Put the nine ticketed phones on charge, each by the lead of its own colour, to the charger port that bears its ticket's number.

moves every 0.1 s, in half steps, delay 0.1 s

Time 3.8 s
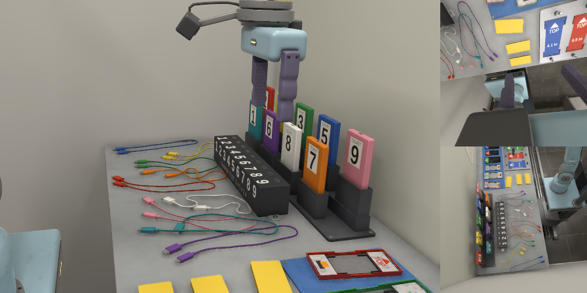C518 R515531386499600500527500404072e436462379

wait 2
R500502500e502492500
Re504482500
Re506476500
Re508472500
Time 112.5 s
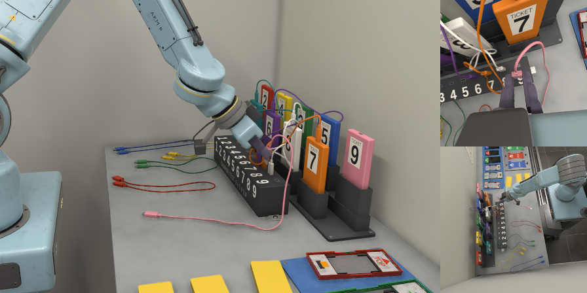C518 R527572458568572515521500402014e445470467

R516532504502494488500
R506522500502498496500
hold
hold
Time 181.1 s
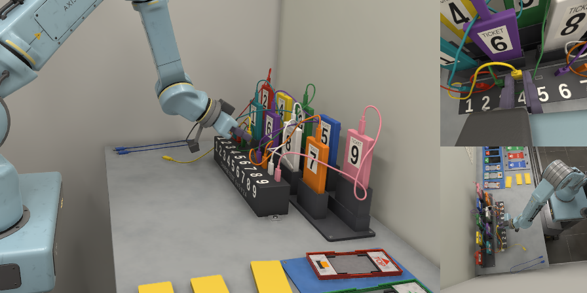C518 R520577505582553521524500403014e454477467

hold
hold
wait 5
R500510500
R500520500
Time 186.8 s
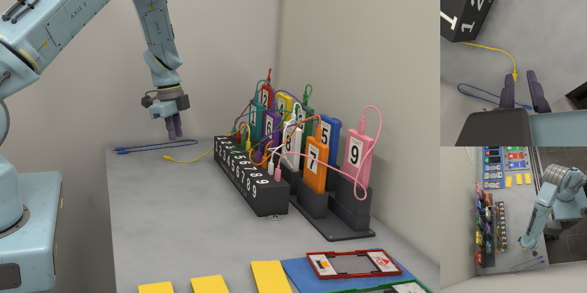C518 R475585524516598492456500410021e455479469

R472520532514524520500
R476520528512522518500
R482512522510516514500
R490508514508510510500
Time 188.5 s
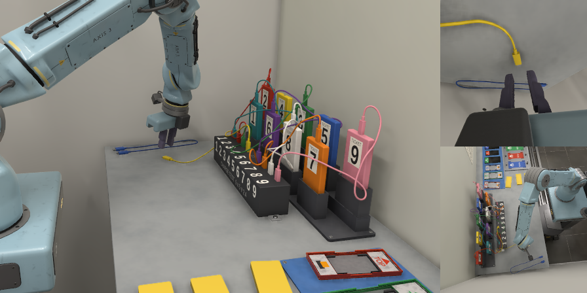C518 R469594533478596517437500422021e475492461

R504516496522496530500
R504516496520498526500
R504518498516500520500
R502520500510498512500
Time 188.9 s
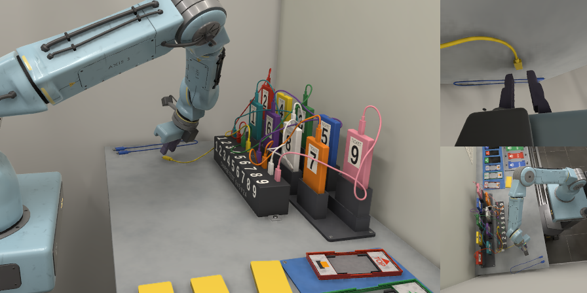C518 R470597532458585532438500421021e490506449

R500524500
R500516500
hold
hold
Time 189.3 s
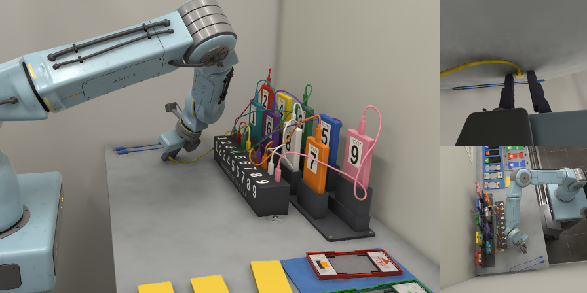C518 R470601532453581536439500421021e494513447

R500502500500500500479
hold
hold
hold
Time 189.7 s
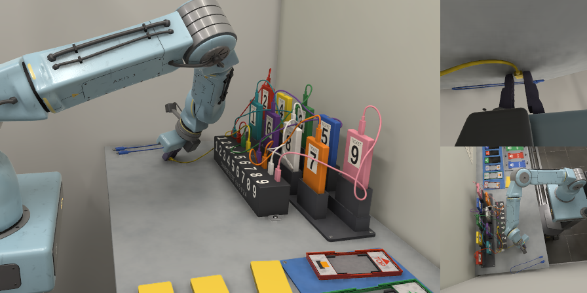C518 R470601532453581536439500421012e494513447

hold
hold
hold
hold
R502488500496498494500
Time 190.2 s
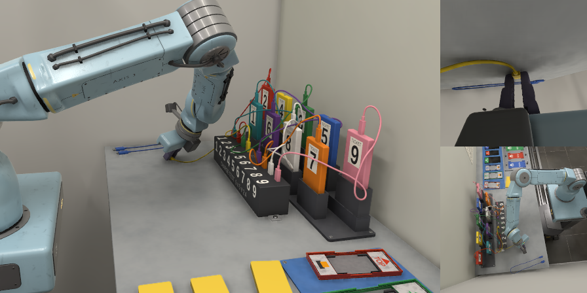C518 R470601532453581536439500421011e494513447

R502472498492494488500
R502452498488488482500
R506440496484482476500
R514434496482480472500e450428524
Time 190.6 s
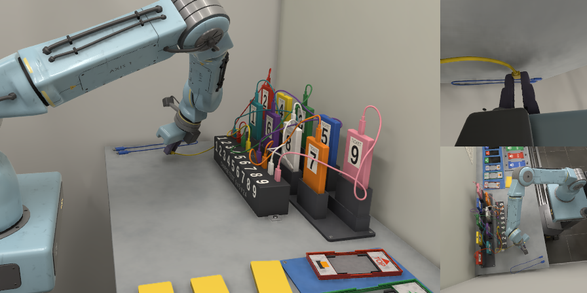C518 R470595531458586529443500418011e489505450

R520436494482482472500e450436522
R532440494484482472500e450444520
R536444494486480470500e454452518
R546446496488480468500
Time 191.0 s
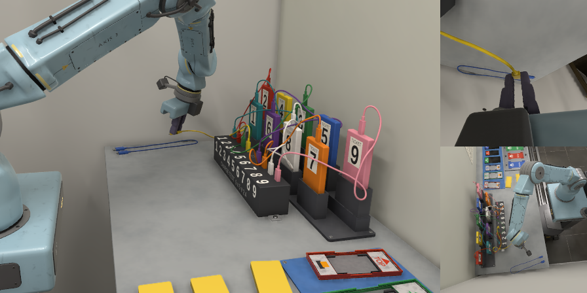C518 R475581530474596512456500410011e478490454

R554448496488480468500
R560452494488482468500
R564454494490482468500
R566454496492480468500
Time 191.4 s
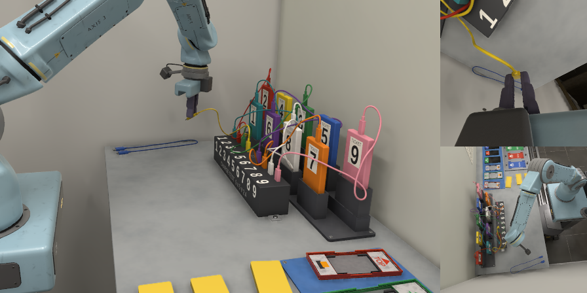C518 R486570529497600501470500405011e470482457

R566454496492480468500
R564454496494482466500
R564452496496482466500
R562452498496480468500e486486494
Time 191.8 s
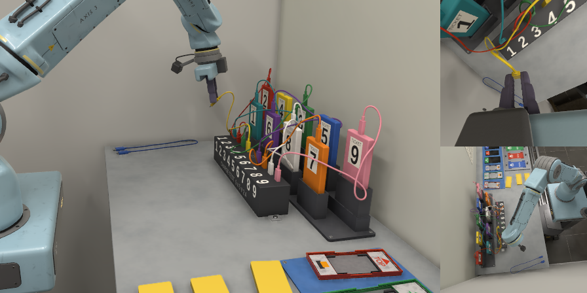C518 R501560528521598497484500401011e464478459

R564450498498482466500e490486492
R566452498500482466500
R564454500500480466500
R566462502500480466500
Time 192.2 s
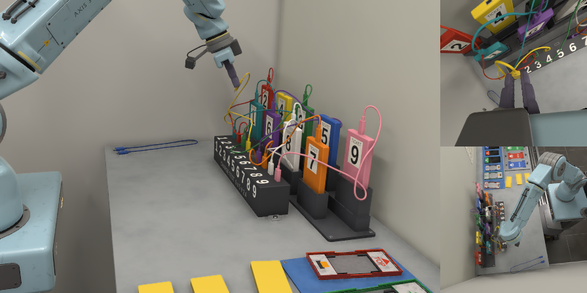C518 R515549527545589500499500400011e462474457

R566472506502482466500
R568484512504482468500
R568494516506480468500
R568506520508482468500
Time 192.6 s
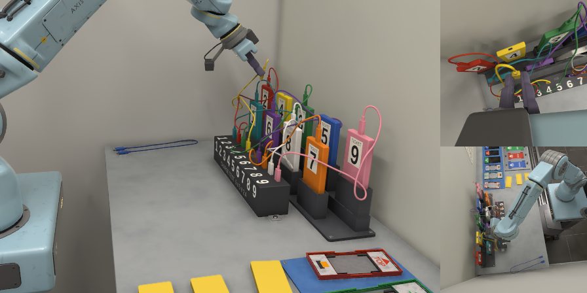C518 R530542528565575508513499401011e461474457

R562516520508484470500
R542528516506488480500e518526512
R522534508502494490500
R508524502502498496500
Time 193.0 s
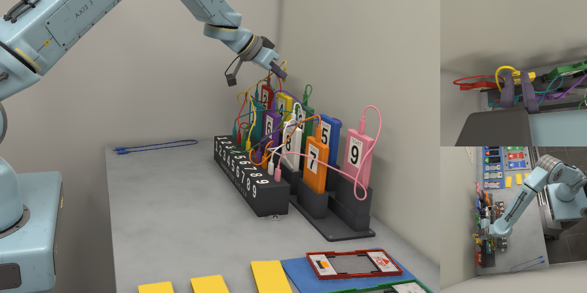C518 R543545532577560520525500403011e464478459

hold
hold
hold
hold
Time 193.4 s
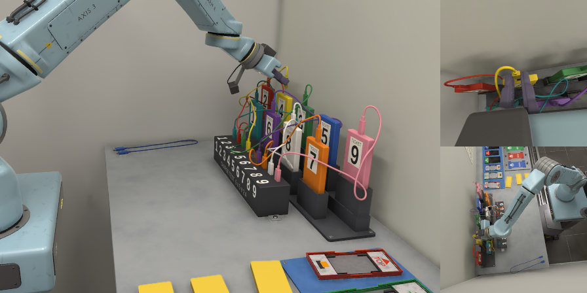C518 R544548532578558521526500404011e465480460

hold
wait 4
R500510500
R500522498
R500524500
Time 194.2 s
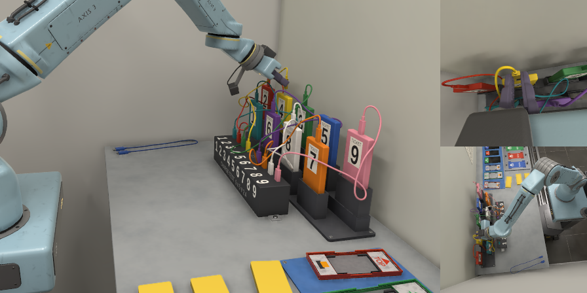C518 R544550532578558521526500404011e465480460

R500520500
R498528500
R500538500
R500540500
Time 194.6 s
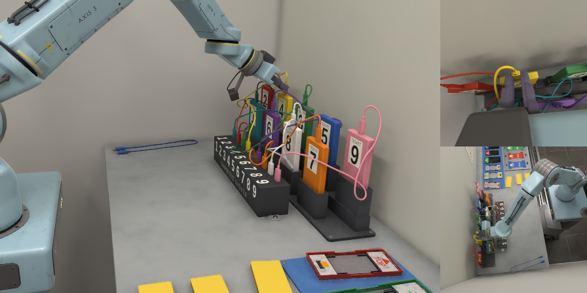C518 R544552532580556522526500404011e466482462

R500534500
R502522500
R504508500
R502502500
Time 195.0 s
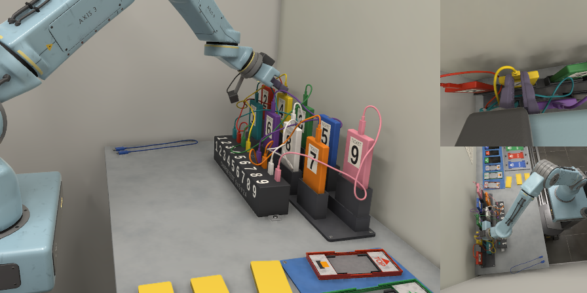C518 R544553532579557522526500404011e466482462

hold
R500502500
hold
R500502500500500502510
R500500502
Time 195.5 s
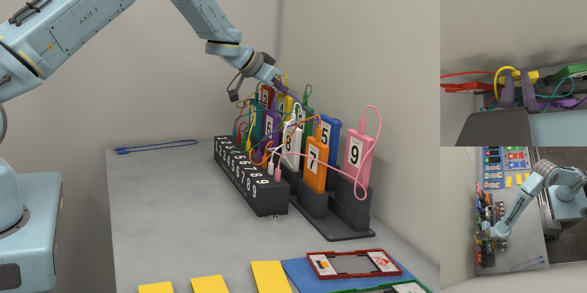C518 R544553532578558521526500404011e466482462

R500496504
hold
hold
hold
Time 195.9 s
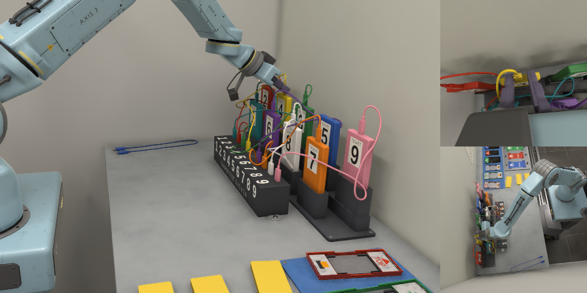C518 R544553533578559521526500404021e466482462

hold
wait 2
R498498500
R484490496498500504500
R468480490496500510500
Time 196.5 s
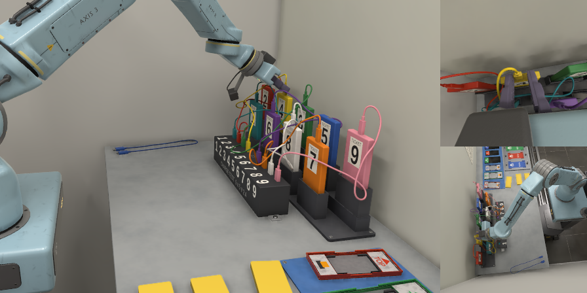C518 R544553533578559521526500404021e466482462

R446464484496500514500
R430458480494500520500
R414466476494498520500
R406484476494498520500
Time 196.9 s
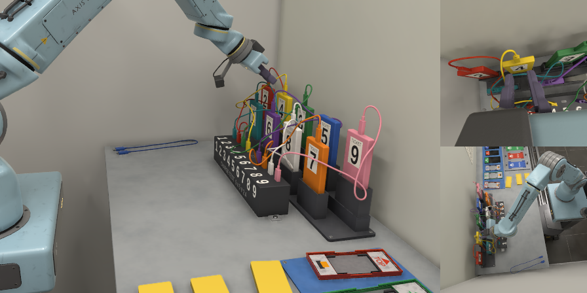C518 R532546530571567519526500403021e461473456

R402506484494498518500
R402526496494498516500
R406542508496498516500e484494506
R408548516496498516500e492504516
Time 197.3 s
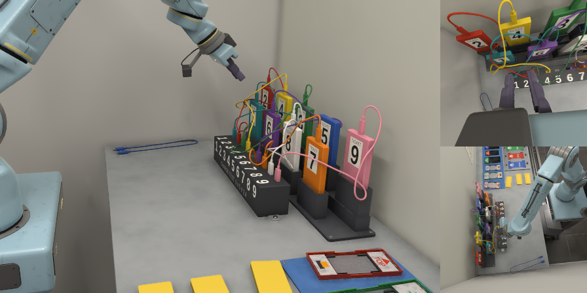C518 R512546526562577518528500404021e453465452

R412552518494498514500e492508524
R408552520494498514500
R410552520496498516500
R410552520496498516500
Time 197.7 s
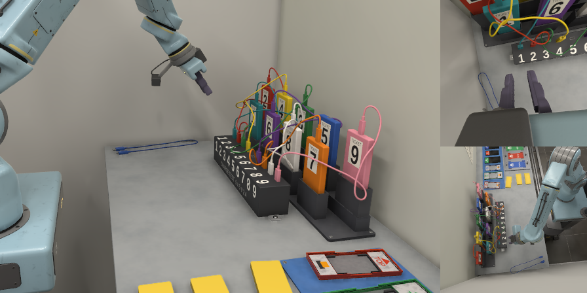C518 R492557530553584516529500404021e451467457

R410552520494496514500
R412548520494496514500
R412550520496498514500
R412550520496498514500
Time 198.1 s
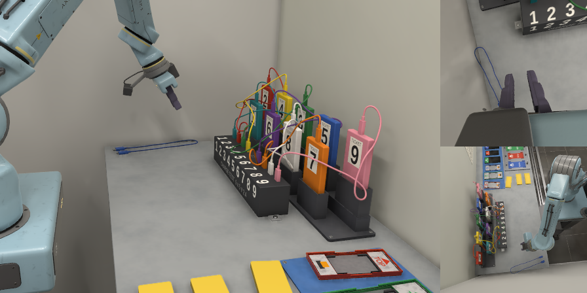C518 R472568535543589514531500405021e449471465

R410550520494498516500e496530538
R410550520494498516500e496534540
R412548520496498514500e490534540
R412546518496498514500
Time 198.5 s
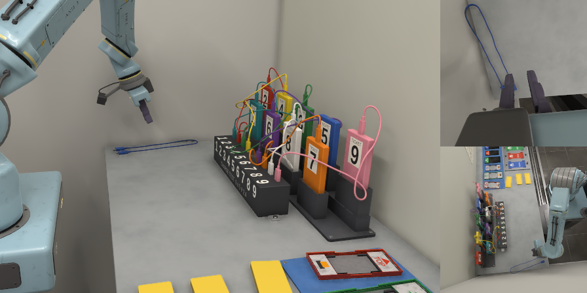C518 R452579539532594511532500405021e447477473

R414544518496498514500
R420540518496498512500
R440528514496498510500
R462518508498498506500
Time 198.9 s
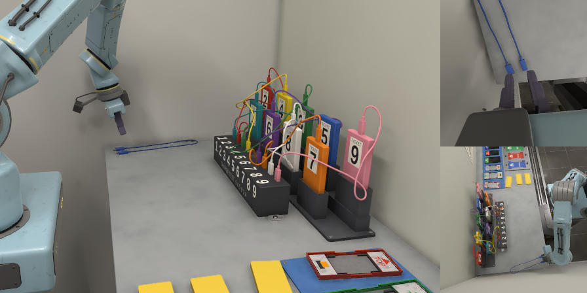C518 R434589544523597508534500406021e443484482

R480510504500498504500
hold
R500500500
hold
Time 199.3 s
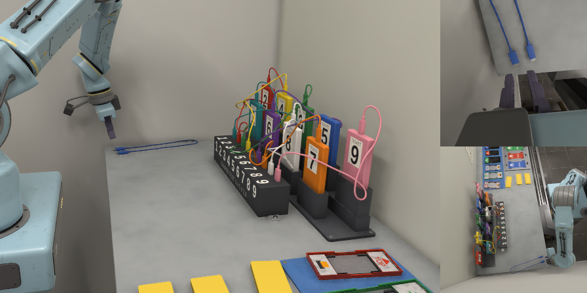C518 R428591545520598507535500406021e442487485

hold
R502502502498500506500
R504506504496498514500
R508512506494496524500
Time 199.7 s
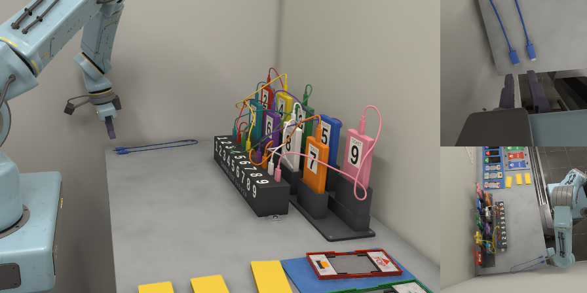C518 R428591545516598506535500406021e443487485

R506512506494496530500
R508514508494496534500
R508514508492496536500
R510514508492496536500e568566490
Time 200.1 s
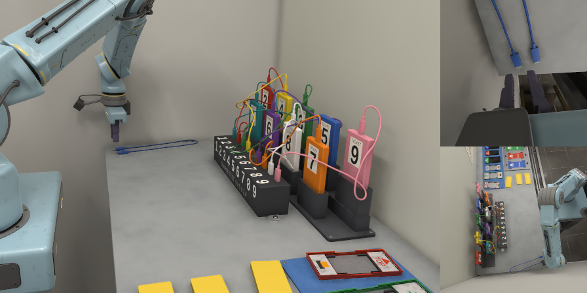C518 R430594547493600502537504407021e455495483

R508512508492496534500
R508516506492498530500
R504518506494498524500
R502522502496500514500
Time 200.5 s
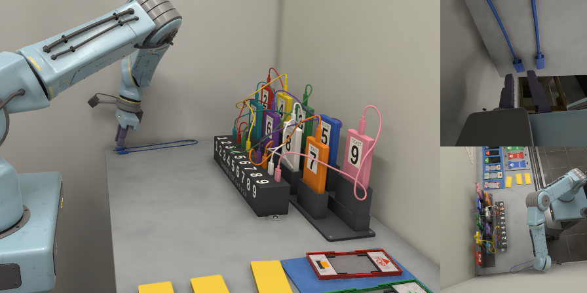C518 R431597548469595496537508408021e467509481

R500522500
R500514500
R500506500
hold
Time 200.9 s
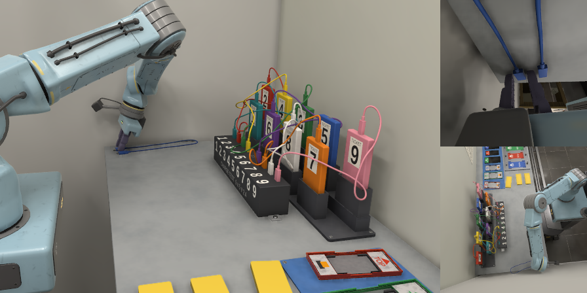C518 R432601548465594495537508407021e469514482

R500502500500500500479
hold
hold
hold
hold
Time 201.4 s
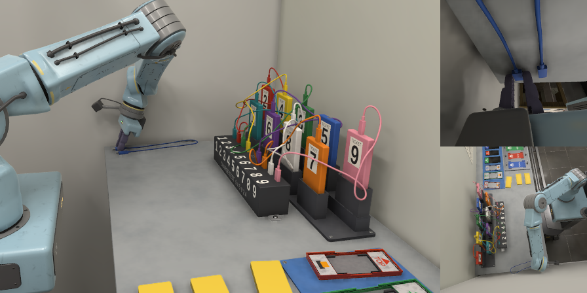C518 R432601548465594494537508407014e469514482

hold
hold
hold
R500482500
R504462498500498500500
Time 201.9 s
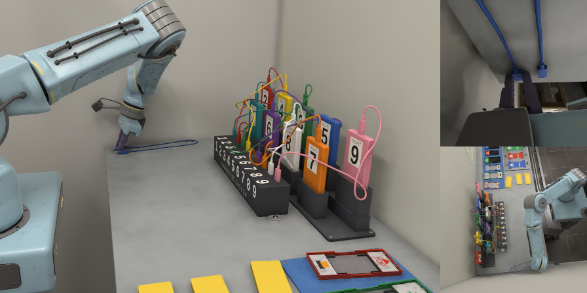C518 R432601548465594494537508407014e469514482

R516444490500496500500
R532434480498494500500
R552436468496490498500e520462462
R564448458496484498500
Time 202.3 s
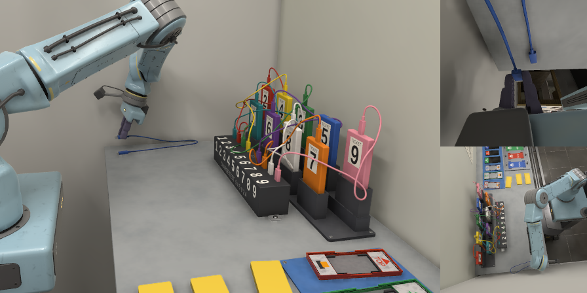C518 R435590546466594493539508408014e469506478

R570468446496482498500
R568488438494482496500
R558516432494482496500
R544540430494482498500e530506466
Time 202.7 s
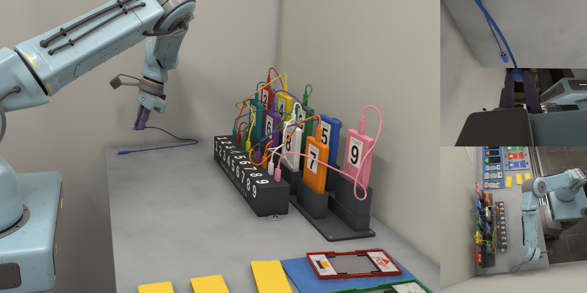C518 R450582535469594486551504414014e475500468

R530554438496484498500e528514474
R522560450496488498500e522518484
R512554468498492498500e516522496
R504542486e510522502
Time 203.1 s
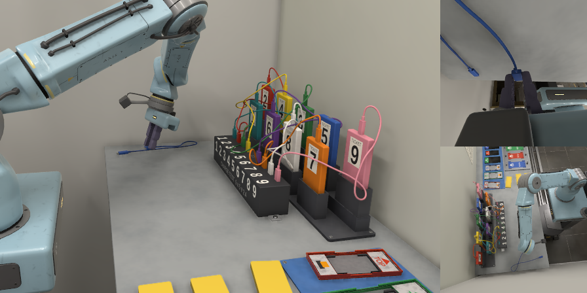C518 R457593521472594480561501421014e481502462

R502532496e506520506
R500526500498500498522e502518508
R496514506e498510510
R492504510500500500500
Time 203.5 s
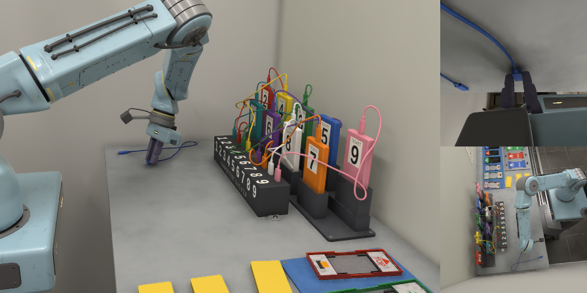C518 R458601519473594479562500421014e482507463

hold
hold
R500498500
hold
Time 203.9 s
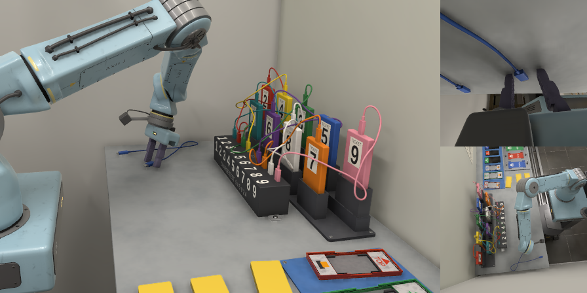C518 R457601520473594478562500421036e482508465

hold
hold
hold
R500498500
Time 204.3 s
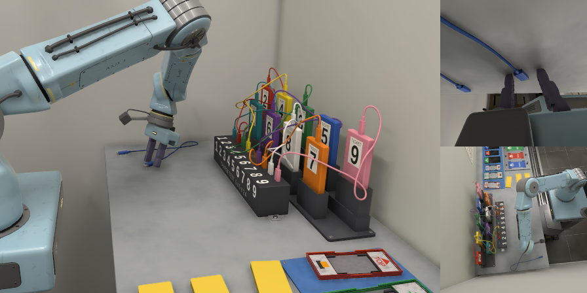C518 R457601520473594479562500421036e482507464

R502488502502500498500
R506476502504500496485
R510464502506500494500
R512458504506500492500
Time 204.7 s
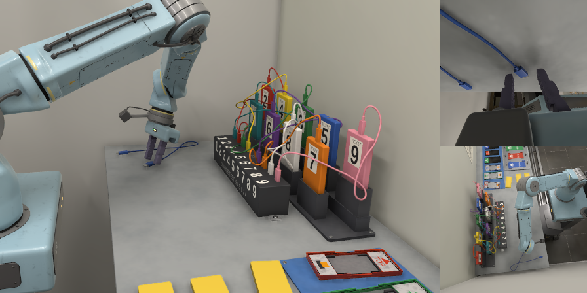C518 R457598521475595480562500421033e481505464

R508466504504500494500
R506476502504500496500
R504488502
R500494500
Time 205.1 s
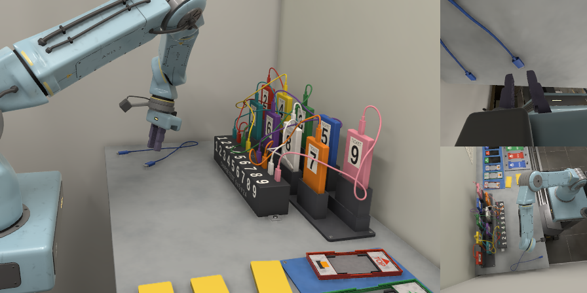C518 R459591521479596484562500421021e480499461

hold
R500500500
hold
hold
R498502498496496502500
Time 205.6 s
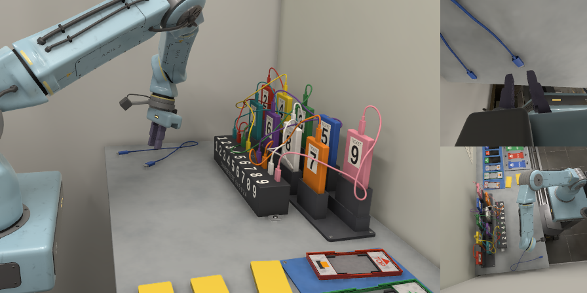C518 R459590521479596484562500421021e479498461

R496506498492490508500
R494512498488482514500
R494514494484478516500
R494516494480476518500
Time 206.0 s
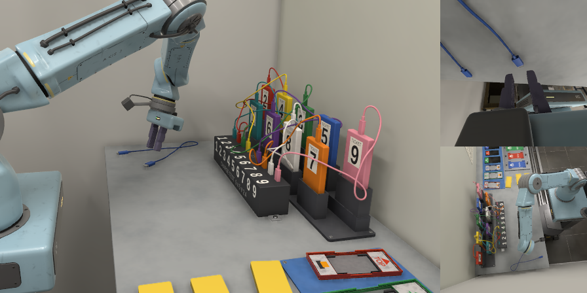C518 R458592521474593475569500428021e480501463

R494516494480474518500
R494516494478474518500
R494516494478476516500
R494516496480478512500
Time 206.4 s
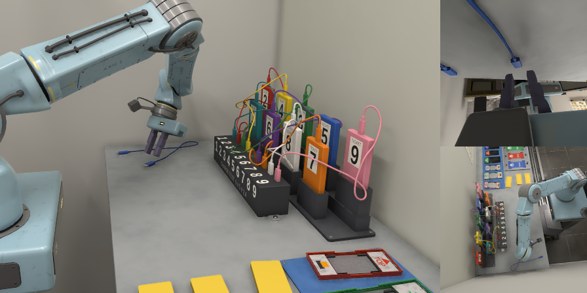C518 R457595519468584455582500442021e478510471

R496518496484482510500e486536530
R498522496490488506500
R500524498
R500516500
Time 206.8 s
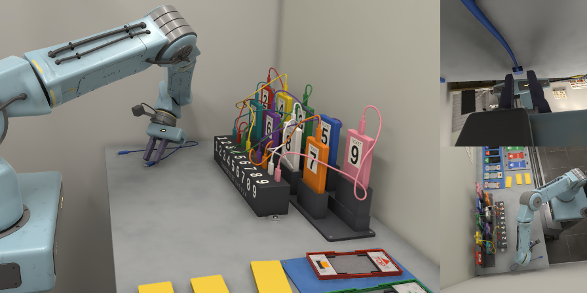C518 R456600519469577444588500452021e475517478

R500506500
hold
R500502500500500500479
hold
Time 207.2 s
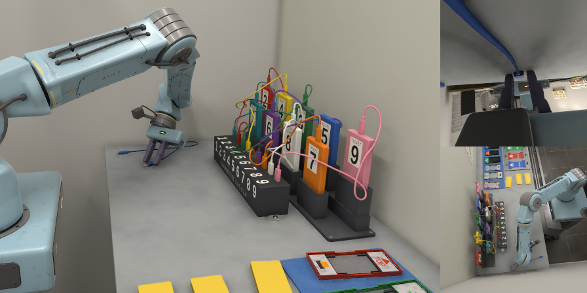C518 R456601519469577444588500452021e474518478

hold
hold
hold
hold
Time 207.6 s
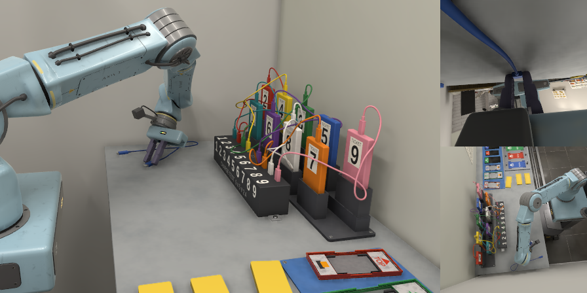C518 R457601518469576443588500452014e474518478

hold
hold
R498492502506504498500
R498480502512508494500
R506464500518510488500
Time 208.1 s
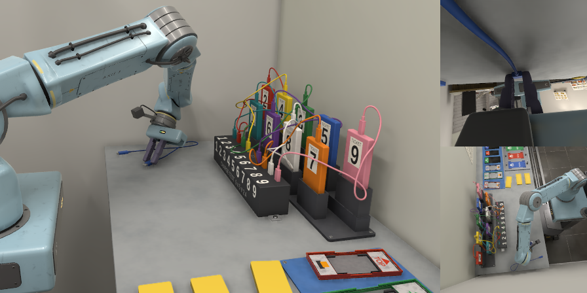C518 R456600519469578446587500450014e475517478

R512458500524514484500
R520460494528516484500
R530464488528516482500
R540470482526518480500e522448432
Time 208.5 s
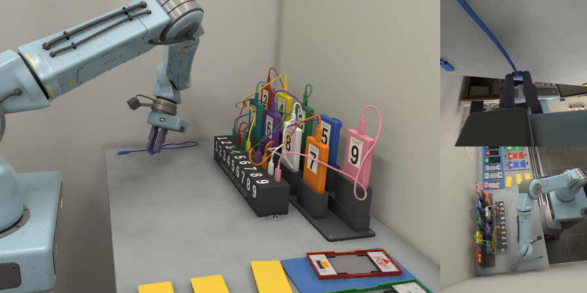C518 R460591518475590465581500442014e478505468

R548474478526518480500
R552476474526516480500
R552478474524516478500
R552478474522516476500
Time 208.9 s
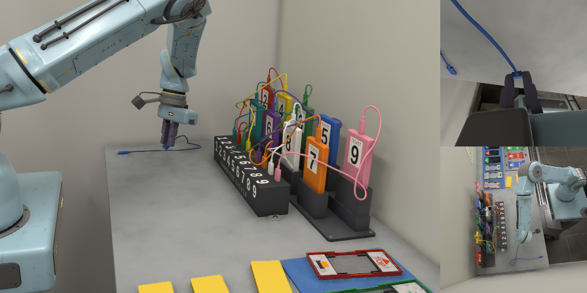C518 R470586513487598486573500432014e482494453

R554478474522516476500
R554478474522518476500
R554478474522518476500e486458450
R554476474522516474500e482458456
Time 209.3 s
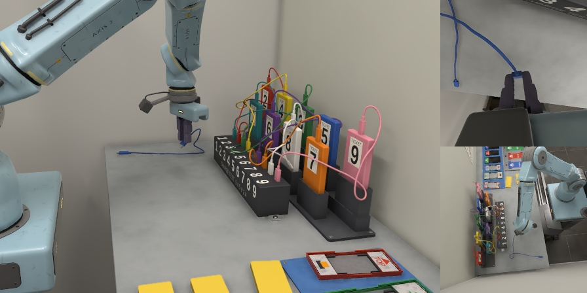C518 R482581507504600503563500422014e480483441

R554474472520516474500
R554476472518516474500
R554476472518516472500
R556476472516518470500
